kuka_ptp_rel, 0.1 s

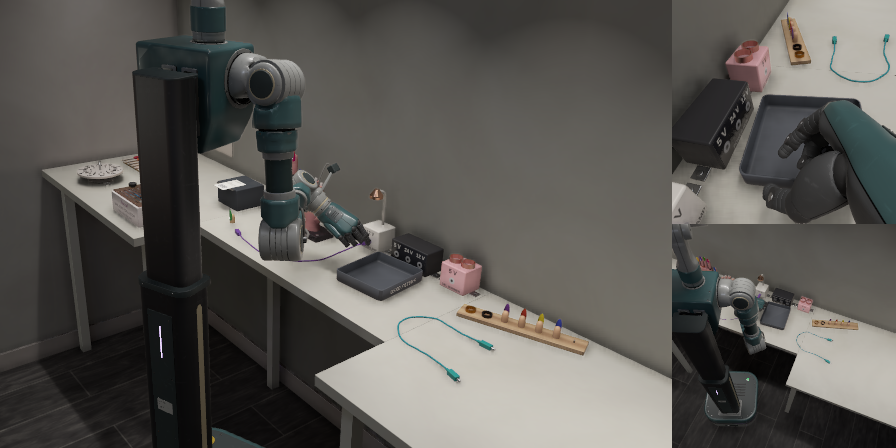R joints -8 8 -23 106 132 101 -35, 403 -228 85, 57 -28 -78, -43 -90 1, 17, tips 15 25 124, 15 69 125, 6 43 74, -10 40 66, -22 39 59. Torso joints 852. Base. Camera -1116 -942 823, 82 43 -38, 48 -88 4

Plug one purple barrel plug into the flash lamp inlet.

PTP_REL {A1 -3.06, A2 1.56, A3 1.10, A4 2.51, A5 0.93, A6 -1.05, A7 0.15}
GRIP(16.5)
